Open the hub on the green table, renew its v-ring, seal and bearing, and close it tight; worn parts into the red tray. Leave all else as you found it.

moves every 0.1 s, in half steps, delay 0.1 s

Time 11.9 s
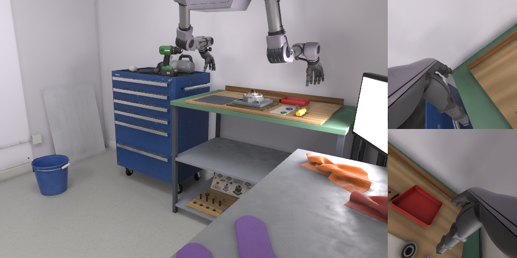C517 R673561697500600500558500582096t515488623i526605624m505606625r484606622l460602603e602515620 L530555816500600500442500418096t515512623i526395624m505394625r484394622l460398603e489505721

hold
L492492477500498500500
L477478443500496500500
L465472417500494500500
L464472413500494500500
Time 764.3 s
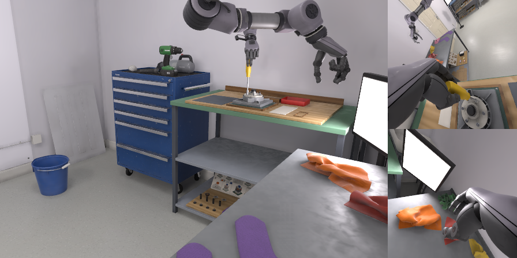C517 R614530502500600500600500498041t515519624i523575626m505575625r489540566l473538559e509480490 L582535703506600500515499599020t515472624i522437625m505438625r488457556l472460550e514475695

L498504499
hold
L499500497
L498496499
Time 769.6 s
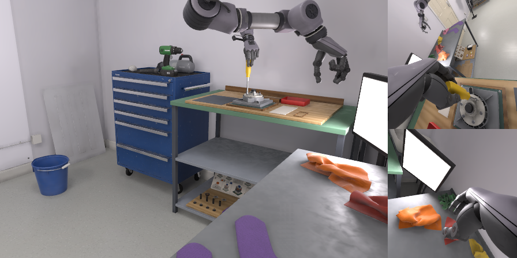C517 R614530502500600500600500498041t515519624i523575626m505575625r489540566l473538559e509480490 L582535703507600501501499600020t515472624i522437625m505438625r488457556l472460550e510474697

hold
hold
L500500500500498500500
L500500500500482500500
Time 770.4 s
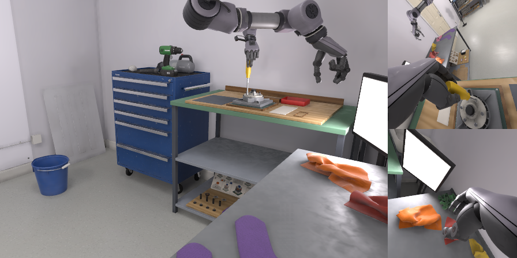C517 R613530502500600500600500498041t515519624i523575626m505575625r489540566l473538559e509480490 L582536703505600501504499600020t515472624i522436625m505438625r488457556l472460550e512474695

hold
L500498500500494500500
L500496500500490500500
L499496502500502500500
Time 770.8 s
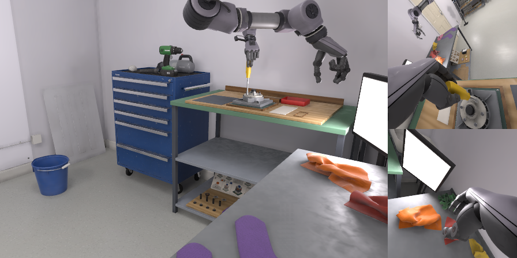C517 R614530502500600500600500498041t515519624i523575626m505575625r489540566l473538559e509480490 L582536702505600501501499600020t515472624i522436625m505438625r488457556l472460550e511474696

L501494503500514500500
L502494501500508500500
L500498500500498500500
L498500499
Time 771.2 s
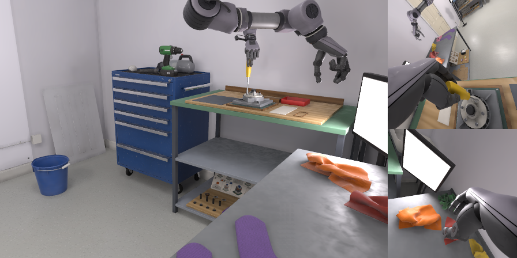C517 R614530502500600500600500498041t515519624i523575626m505575625r489540566l473538559e509480490 L582535703505600501504499600020t515472624i522436625m505438625r488457556l472460550e512474696

hold
hold
Lt507463484m500514494
hold
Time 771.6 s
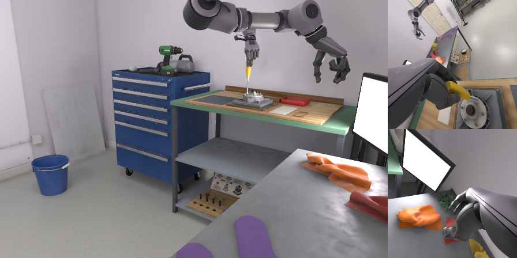C517 R613530502500600500600500498041t515519624i523575626m505575625r489540566l473538559e509480490 L582535702505600501503499600020t515472624i522436625m505438625r488457556l472460550e511474696

L500498500
L500496500
hold
hold
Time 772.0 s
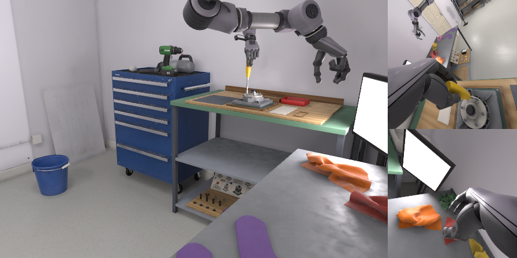C517 R613530502500600500600500498041t515519624i523575626m505575625r489540566l473538559e509480490 L582535702505600501503499600020t516472624i522436625m505438625r488457556l472460550e511474696

hold
L500488500
L498480504500492500500
L497484516500452500500
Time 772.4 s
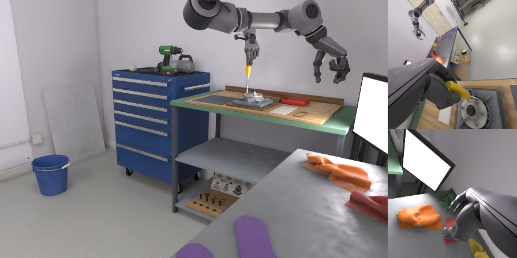C517 R614530502500600500600500498041t515519624i523575626m505575625r489540566l473538559e509480490 L582533702505600501502499600020t516472624i522436625m505438625r488457556l472460550e511474697

L495496531500410500500
L496500538500388500500
L505498537499384497500
L515498535499386497500
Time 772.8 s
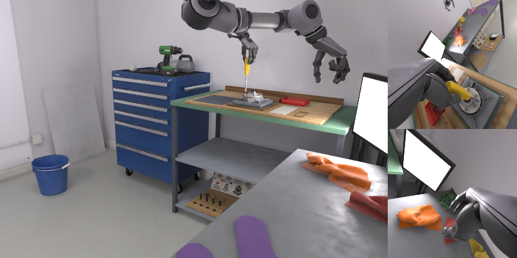C517 R613530502500600500600500498041t515519624i523575626m505575625r489540566l473538559e509480490 L582532709503600504442498581020t516472624i522436625m505438625r488457556l472460550e496465705

L520500533499390497500t504463484
L528500526501396498500
L532500521501396498500
L538498517503390497500
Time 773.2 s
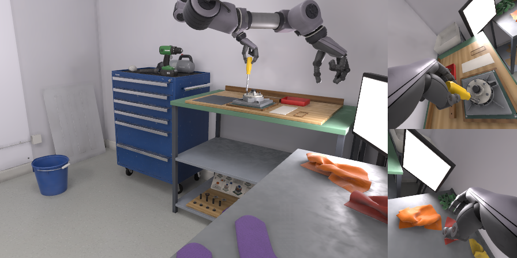C517 R613530502500600500600500498041t515519624i523575626m505575625r489540566l473538559e509480490 L586532716499600504401498516020t515472624i522436625m505438625r488457556l472460550e486465703

L543498513503386497500
L544500504503384499500
L545500496502382501500
L541498486504384502500
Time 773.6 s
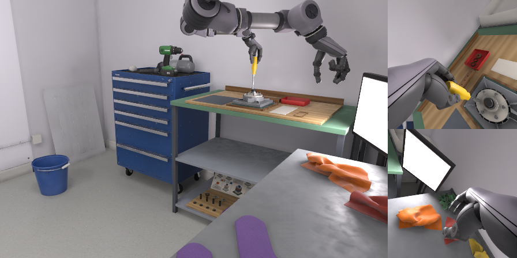C517 R613530502500600500600500498041t515519624i523575626m505575625r489540566l473538559e509480490 L594532718496600502422498437020t515472624i522436625m505438625r488457556l472460550e495483682

L538498480504382502500
L532500473504384502500
L525498468503382503500
L517498472501382503500
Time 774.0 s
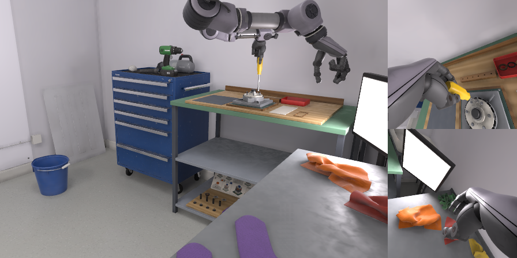C517 R613530502500600500600500498041t515519624i523575626m505575625r489540566l473538559e509480490 L601532714496600499496498400020t515472624i522436625m505438625r488457556l472460550e522489662

L508500486501382503500
L502500496501412503500
L500498500501456503500
hold
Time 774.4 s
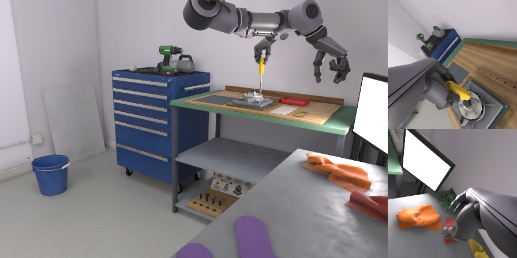C517 R614530502500600500600500498041t515519624i523575626m505575625r489540566l473538559e509480490 L603532711497600496562499422020t515472624i522436625m505438625r488457556l472460550e544481660

hold
hold
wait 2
L500502500
L500504500
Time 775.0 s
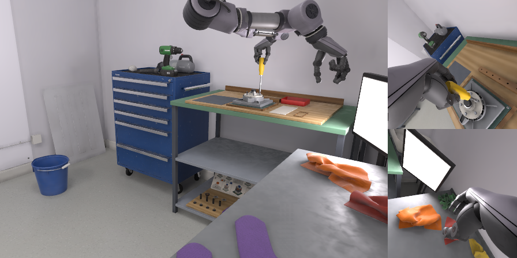C517 R613530502500600500600500498041t515519624i523575626m505575625r489540566l473538559e509480490 L603533711496600496563499422020t515472624i522436625m505438625r488457556l472460550e545481660

L498506499
L498506499500508500500
L499506497498550499500
L500506496498594499500
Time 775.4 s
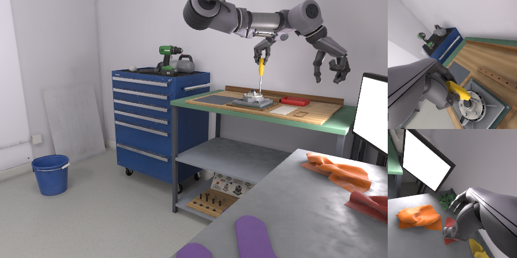C517 R614530502500600500600500498041t515519624i523575626m505575625r489540566l473538559e509480490 L603533711496600496558499419020t515472624i522436625m505438625r488457556l472460550e545481660

L498506495500618500500
L499506497500624500500
L497506497500622500500
L495506496501622498500
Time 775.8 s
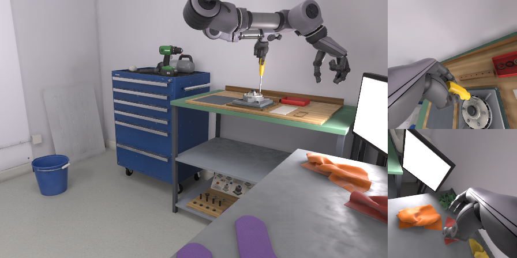C517 R614530502500600500600500498041t515519624i523575626m505575625r489540566l473538559e509480490 L603533711494600500477499403020t515472624i522436625m505438625r488457556l472460550e526489658

L495506496499620497500
L495506496498622499500
L495506496498624499500
L495506498498624499500
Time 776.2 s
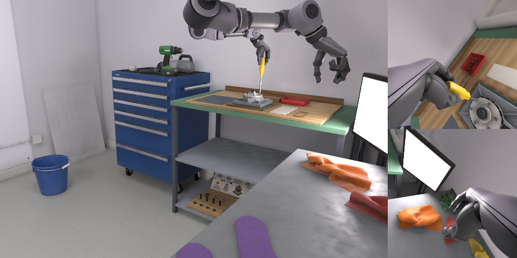C517 R614530502500600500600500498041t515519624i523575626m505575625r489540566l473538559e509480490 L603534710496600505410499456020t515472624i522436625m505438625r488457556l472460550e507488670

L494506499497618501500
L494506499497620501500
L494506499496618500500
L496506500496618500500
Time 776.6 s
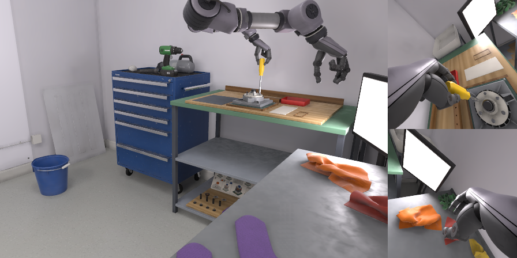C517 R614530502500600500600500498041t515519624i523575626m505575625r489540566l473538559e509480490 L603534710501600507409498541020t515472624i522437625m505438625r488457556l472460550e504478690

L495506502497618501500
L496506500497620501500
L496506500499624502500
L496506498499620502500
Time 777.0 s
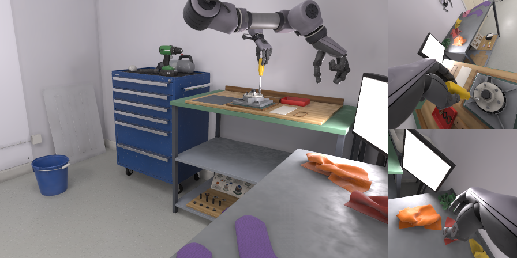C517 R614530502500600500600500498041t515519624i523575626m505575625r489540566l473538559e509480490 L602534711506600503472498596020t515472624i522437625m505438625r488457556l472460550e524473694

L497504497498582504500
L497504497498536504500
hold
hold
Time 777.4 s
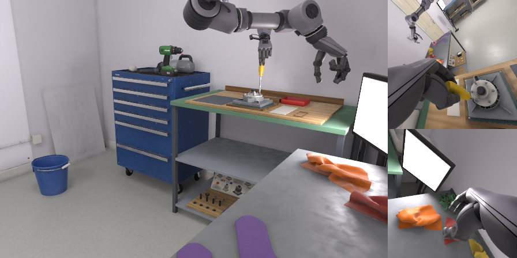C517 R614530502500600500600500498041t515519624i523575626m505575625r489540566l473538559e509480490 L602534711506600499520499598020t515472624i522436625m505438625r488457556l472460550e545468689

L499498497
L498494499501492503500
L500496500502450501500
L502498501500406500500
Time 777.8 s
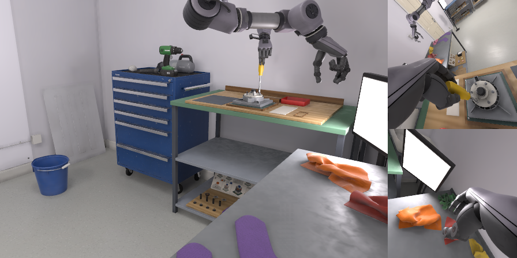C517 R614530502500600500600500498041t515519624i523575626m505575625r489540566l473538559e509480490 L602533710505600501513499599020t515472624i522436625m505438625r488457556l472460550e544468689

L496500498500386500500
L501498498499380497500
L502498496499380497500
L502498496499382497500
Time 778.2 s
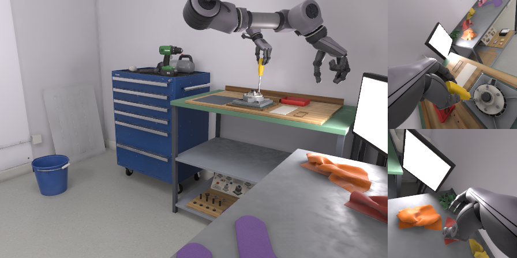C517 R613530502500600500600500498041t515519624i523575626m505575625r489540566l473538559e509480490 L602533710502600505436497577020t515472624i522436625m505438625r488457556l472460550e519474695

L503498497500384496500
L503500497502384496500
L504500500502382496500
L504498500502378496500
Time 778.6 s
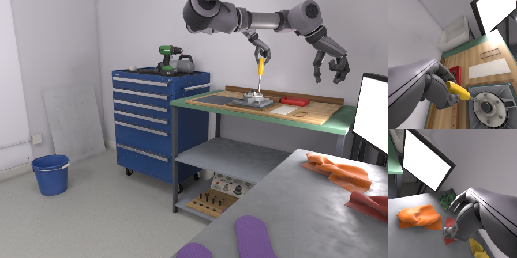C517 R613530502500600500600500498041t515519624i523575626m505575625r489540566l473538559e509480490 L602533710498600505400497502020t515472624i522436625m505438625r488457556l472460550e503480688

L504498502503378499500
L504498502502376501500
L504498502504378502500
L501498503504378502500
